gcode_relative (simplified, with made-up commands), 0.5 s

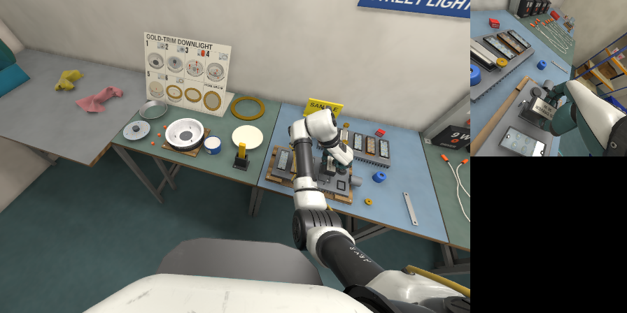R 480 -334 97, 0 0 -100, -26 -96 0, 33, tips 15 23 125, 24 71 125, 6 71 125, -11 43 56, -22 42 50. Base. Camera 64 2 709, 57 4 -82, 7 -100 0

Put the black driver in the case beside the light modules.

G91 G1 X-1.8 Y1.0 Z-19.5 A0.0 B0.0 C0.0 S18.2
M100 (thumb) 0.8 0.0 -1.0
M100 (index) -1.0 -0.5 0.0
